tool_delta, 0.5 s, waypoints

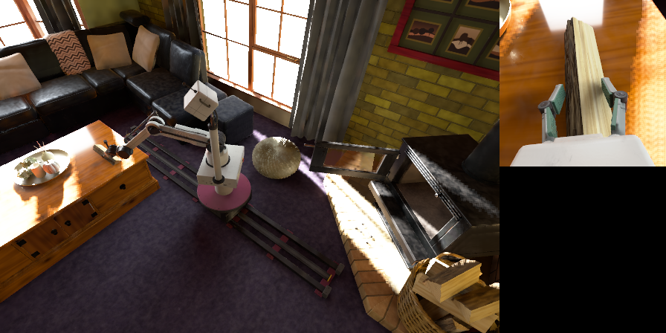R -1228 1578 1690, -62 62 48, 61 -1 79, 67. Base. Camera 1602, 1 71 70, 100 -1 0

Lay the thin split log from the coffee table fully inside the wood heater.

R373499345500499501489 B500500500
